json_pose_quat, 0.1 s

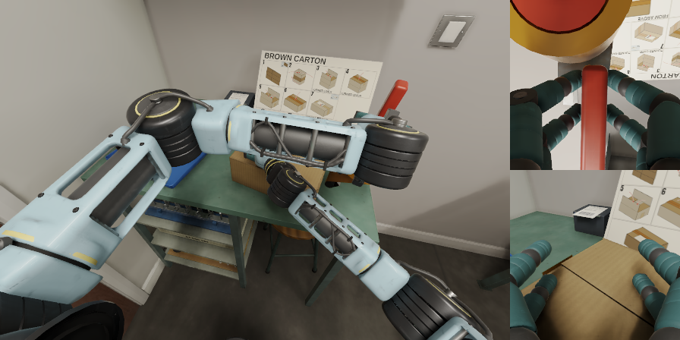R 617 165 130, 85 52 -12, 52 -85 0, 77, tips 19 -47 131, 19 47 131, -19 46 131, -19 -47 131. L 568 -103 253, 91 -15 -39, 18 98 5, 15, tips 19 15 131, 19 -16 131, -19 -16 131, -19 14 130. Base. Head 18 46. Camera 130 24 513, 66 22 -72, 31 -95 0
{"right": {"position": [0.617, 0.165, 0.130], "rotation": [0.181, -0.719, -0.203, -0.640], "gripper": 0.077, "thumb": [0.019, -0.047, 0.131], "index": [0.019, 0.047, 0.131], "middle": [-0.019, 0.046, 0.131], "ring": [-0.019, -0.047, 0.131]}, "left": {"position": [0.568, -0.103, 0.253], "rotation": [0.552, 0.091, 0.828, -0.027], "gripper": 0.015, "thumb": [0.019, 0.015, 0.131], "index": [0.019, -0.016, 0.131], "middle": [-0.019, -0.016, 0.131], "ring": [-0.019, 0.014, 0.130]}, "base": [0.000, 0.000, 0.000], "head": [0.317, 0.795]}

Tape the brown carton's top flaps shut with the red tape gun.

{"right": {"position": [0.618, 0.165, 0.127], "rotation": [0.181, -0.720, -0.206, -0.638], "gripper": 0.078, "index": [0.019, 0.048, 0.131], "middle": [-0.019, 0.051, 0.130], "ring": [-0.019, -0.052, 0.130]}, "left": {"position": [0.570, -0.089, 0.238], "rotation": [0.552, 0.118, 0.825, 0.013], "gripper": 0.000, "thumb": [0.019, -0.014, 0.115], "index": [0.018, 0.028, 0.094], "middle": [-0.020, 0.028, 0.095], "ring": [-0.020, -0.027, 0.100]}}
